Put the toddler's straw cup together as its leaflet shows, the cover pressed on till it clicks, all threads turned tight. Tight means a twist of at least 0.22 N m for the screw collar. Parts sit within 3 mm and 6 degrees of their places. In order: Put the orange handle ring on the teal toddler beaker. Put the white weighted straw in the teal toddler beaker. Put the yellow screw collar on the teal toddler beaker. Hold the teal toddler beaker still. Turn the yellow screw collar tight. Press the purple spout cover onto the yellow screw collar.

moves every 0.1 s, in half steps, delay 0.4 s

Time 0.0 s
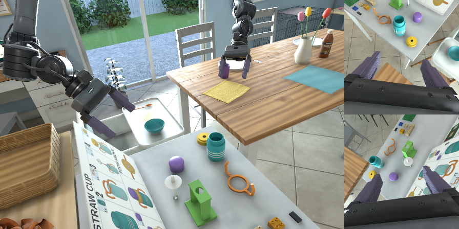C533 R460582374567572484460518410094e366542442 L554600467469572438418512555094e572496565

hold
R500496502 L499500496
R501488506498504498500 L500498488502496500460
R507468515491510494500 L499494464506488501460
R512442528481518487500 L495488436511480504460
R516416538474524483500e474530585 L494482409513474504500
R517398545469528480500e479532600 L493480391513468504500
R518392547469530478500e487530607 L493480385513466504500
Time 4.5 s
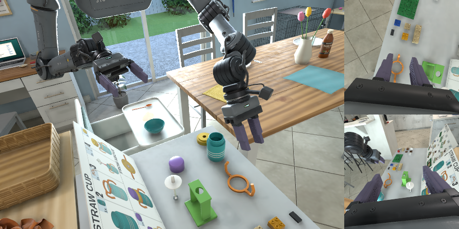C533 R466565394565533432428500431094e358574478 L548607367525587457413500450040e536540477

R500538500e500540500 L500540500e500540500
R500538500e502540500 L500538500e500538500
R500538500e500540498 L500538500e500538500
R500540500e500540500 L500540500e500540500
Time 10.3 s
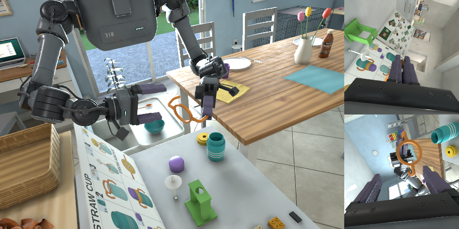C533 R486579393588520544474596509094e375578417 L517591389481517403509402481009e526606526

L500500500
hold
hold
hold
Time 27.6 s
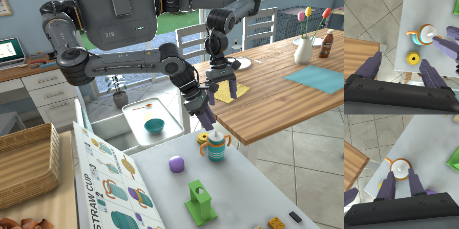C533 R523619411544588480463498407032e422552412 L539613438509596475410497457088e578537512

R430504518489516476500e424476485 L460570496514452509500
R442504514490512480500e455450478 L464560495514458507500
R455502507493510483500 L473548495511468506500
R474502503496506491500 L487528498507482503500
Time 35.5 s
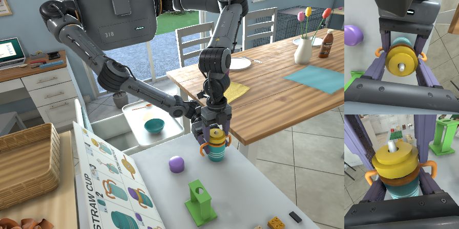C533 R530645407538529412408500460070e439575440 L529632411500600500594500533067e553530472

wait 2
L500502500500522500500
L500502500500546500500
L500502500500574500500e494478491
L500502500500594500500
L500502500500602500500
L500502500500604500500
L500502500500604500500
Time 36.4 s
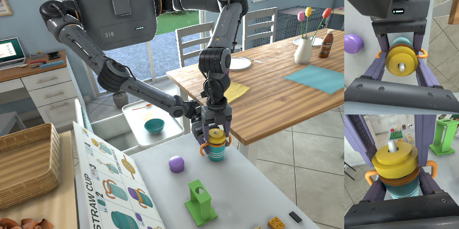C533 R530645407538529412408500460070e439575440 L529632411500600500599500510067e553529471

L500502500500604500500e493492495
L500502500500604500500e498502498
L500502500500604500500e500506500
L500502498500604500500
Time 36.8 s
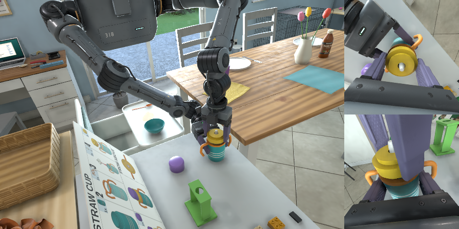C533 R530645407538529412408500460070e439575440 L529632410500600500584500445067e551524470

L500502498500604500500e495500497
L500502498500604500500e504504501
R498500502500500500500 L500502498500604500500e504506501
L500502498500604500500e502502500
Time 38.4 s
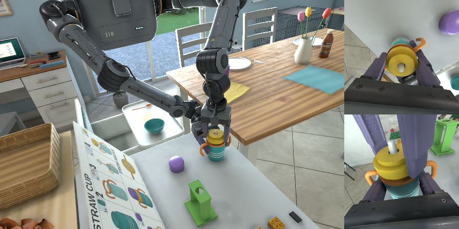C533 R530644407538529412408500461070e439575440 L529633410500600500409500542067e550523469

L500498500500590500500e505508503
L500498500500602500500
L500500500500604500500e498496498
L500498498500604500500
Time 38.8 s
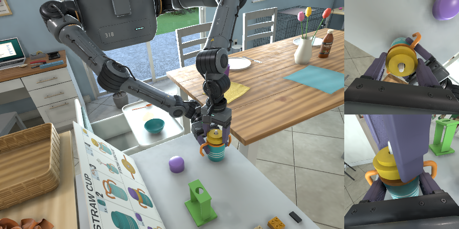C533 R530644407538529412408500460070e439575439 L529633410500600500426500568067e549522469

L500500500500600500500
L500498500500580500500
L500498500500554500512
L502498500500528500500
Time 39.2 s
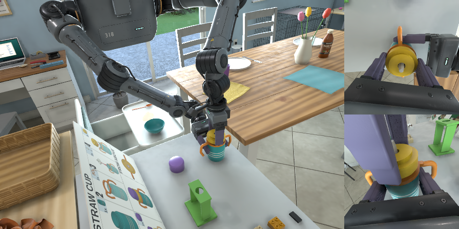C533 R530644407538529412408500460070e439575439 L529633410500600500494500600067e549522469

hold
hold
hold
L500500502500500500500
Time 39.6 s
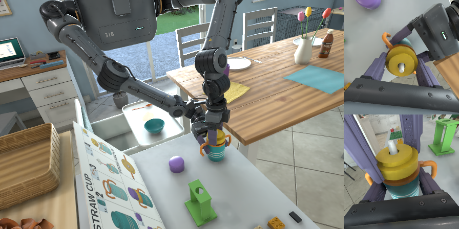C533 R530644407538529412408500460070e439575440 L529633410500600500545500589067e547518467

hold
hold
hold
L500500500500478500500
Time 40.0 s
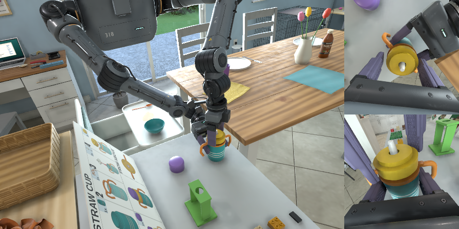C533 R530644407538529412408500460070e439575440 L529633410500600500547500588079e547518467

L500500500500450500500
L498502500500424500500
L500502500500402500500
L500500500500392500500
L500500500500392500500
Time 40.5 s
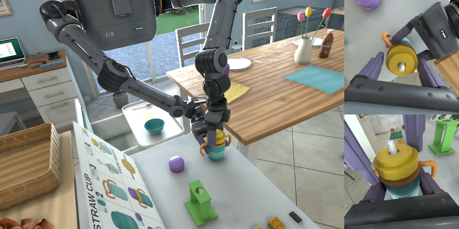C533 R530644407538529412408500460070e439575440 L529633410500600500541500591079e548518468

L500500500500392500500
L500500500500392500500
L500500500500392500500
L500502500500392500500
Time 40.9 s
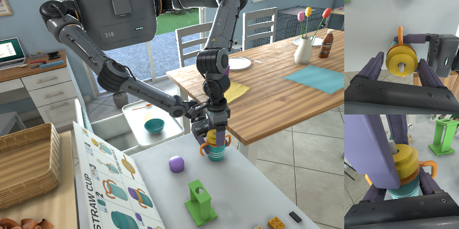C533 R530644407538529412408500460070e439575440 L529633410500600500483500599079e550524469

L500502500500392500500
L500500500500392500500
L500500500500392498500
L500500500500392500500
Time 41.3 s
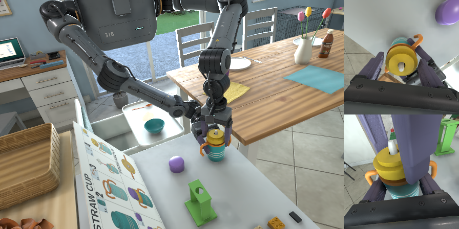C533 R530644407538529412408500460070e439575440 L529633410500600500416500554079e553530472

L500500500500392500500e500512502
L500500500500392500500e500498500
L500500498500392500500
L500502500500392500500e497500496
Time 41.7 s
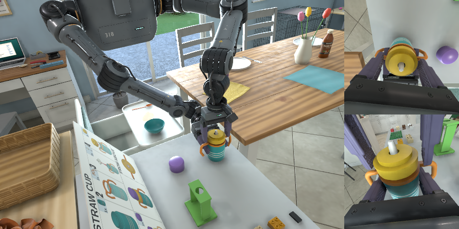C533 R530644407538529412408500460070e439575440 L529633410500600500406500465079e554537473

L500502502500392500500
L500498500500392500500e500496498
L500502502500392500500e500498498
L500498498500396500500e500496500
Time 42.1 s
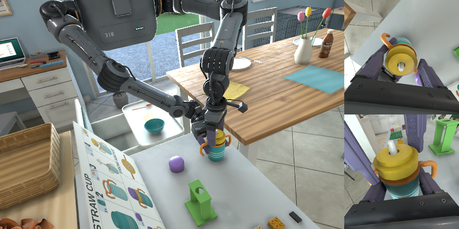C533 R530644407538529412408500460070e439575440 L529633410500600500462500407079e554539474

L500500500500416500500
L500500500500444500460
L500502500500470500460
L502500500500490500460
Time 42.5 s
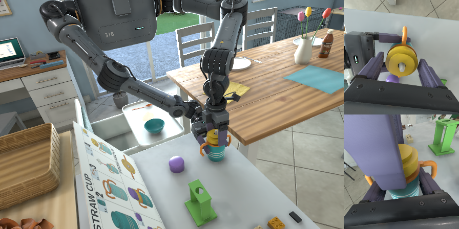C533 R530644407538529412408500460070e439575440 L529633411500600500533500406079e554538474

L500500500500500500460
L500500500500502500490
L500500500500500500490
L500500500500500500490
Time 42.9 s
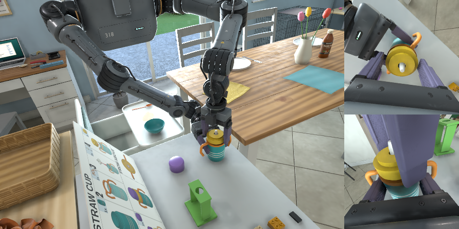C533 R530644407538529412408500460070e439575439 L529633410500600500579500438075e554540474

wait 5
L500500500500524500500
L500500500500550500500
L500500500500576500500e499478496
L500500500500596500500
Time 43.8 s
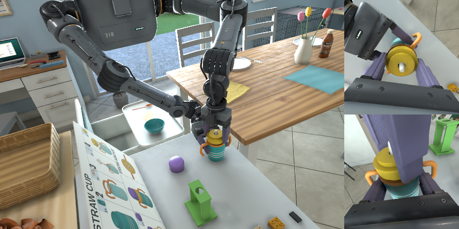C533 R530644407538529412408500460070e439575439 L529633410500600500579500438067e554540474

L500500500500604500500
L500500500500606500500
L500500500500608500500e494474491
L500500500500608500500
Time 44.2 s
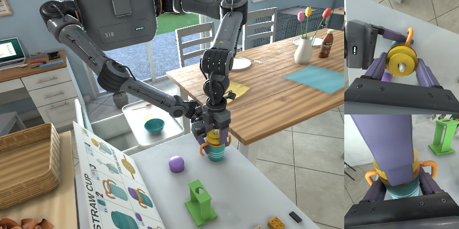C533 R530644407538529412408500460070e439575440 L529633410500600500544500410067e554537474

L500500500500606498500
L500500500500606498500
L500500500500608500500e488468490
L500500500500608500500
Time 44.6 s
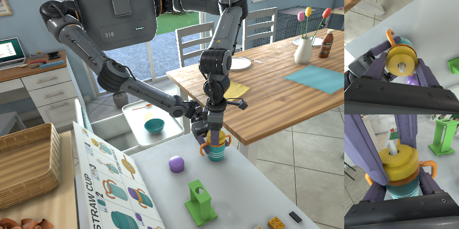C533 R530644407538529412408500460070e439575440 L529633410500600500465500406067e553532472

L500500500500606498500
L500500500500606498500e495484495
L500500500500608500500e502496500
L502500500500608500500e500502500
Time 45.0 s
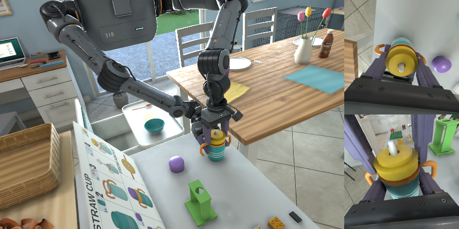C533 R530644407538529412408500460070e439575439 L529634410500600500408500461067e551526470

L500500500500608500500e500502500
L500500500498602500500e500502502
L500500500498582500500e500500502
L502500500500558500500
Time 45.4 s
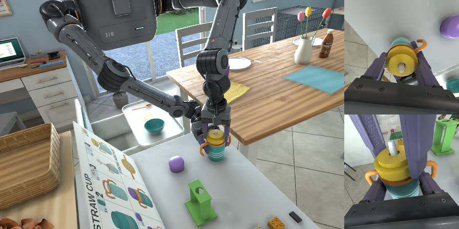C533 R530644407538529412408500460070e439575440 L529634411500600500409500541067e550523469

L500500500500544500500
L500498500498536500500e500502502
L500500500498532500500e509510506
L500500500500530500500
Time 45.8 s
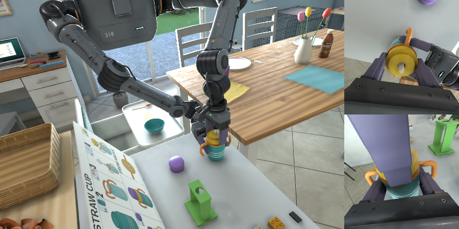C533 R530644407538529412408500460070e439575440 L529634411500600500455500589067e550523469

L500500500500530500500
L500500498498532500500
L500500500498532500500
L502500500500532500500
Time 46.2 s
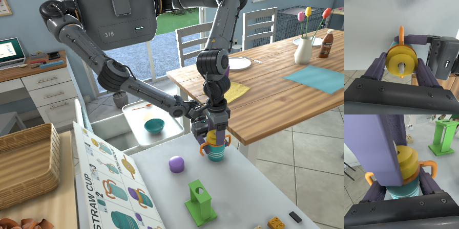C533 R530644407538529412408500461070e439575440 L529634411500600500481500598067e550523469

L500500500500526500500
R500500500500498500500 L498500500500490500500
hold
L498500500500490500500
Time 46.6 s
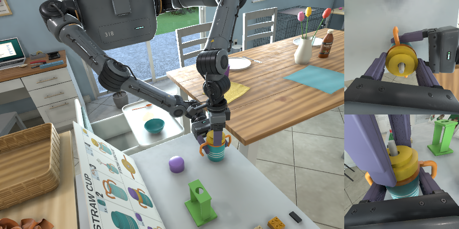C533 R530644407536529411407500462070e439575441 L529634410500600500503500600067e549522469

hold
hold
L500500500500498500516
hold
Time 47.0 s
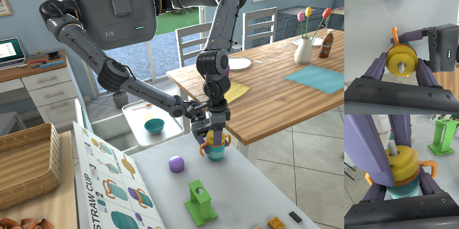C533 R530644407538529412408500461070e439575440 L529634411500600500503500600066e549522469

hold
hold
hold
hold
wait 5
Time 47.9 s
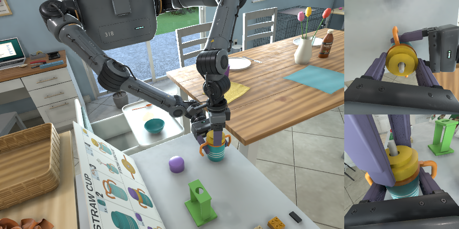C533 R530644407537529412408500461070e439575440 L529634410500600500502500600066e549522469

hold
L500484500
L498468500500498500500
L493454497498494500500
L485450495498484502500
L462474491495462505500
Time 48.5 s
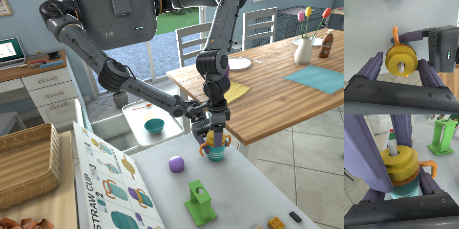C533 R530644407537529412408500462070e439575441 L529634411500600500501500600082e549522469

L436510486489440506500
L417530484487424509500
L408532480486414513500
L404532478485412517500
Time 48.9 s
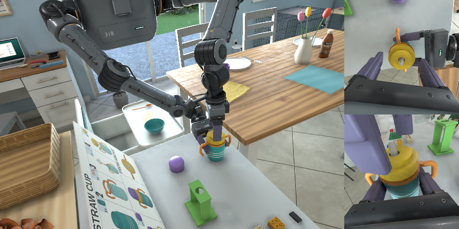C533 R530644407537529412408500461070e439575441 L527625410499600499495501600082e551517470

L408532480485414519500
L421532483490426520500
L438530486491442518500
L464534491494464511500
